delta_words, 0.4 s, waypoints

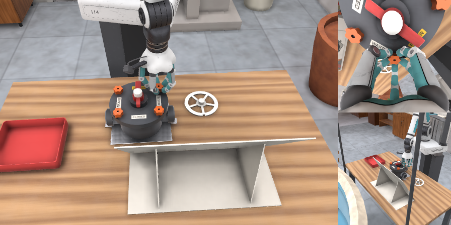R -29 597 619, 0 100 0, 29 0 96, 26, tips 0 -21 147, 19 -6 147, 11 17 146, -12 18 147, -20 -6 147. Camera 724, 1 76 65, 100 -1 0

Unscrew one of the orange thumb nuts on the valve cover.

R up 4 away 1 cw 35 open 12t500494500i508497499m504505499r497504500l494498499
